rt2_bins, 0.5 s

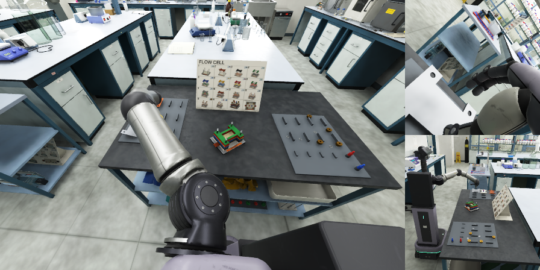R 466 -609 84, 29 0 -96, 96 -2 29, 52, tips 12 7 105, 20 72 105, 5 71 105, -8 34 56. Base. Head -86 49. Camera 57 -81 602, 5 -66 -75, -100 -7 0

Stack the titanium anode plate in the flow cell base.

0 128 128 127 128 128 129 89 128 128 128 128 128 128 128 128 128 128 128 128 128 128 128 128 128
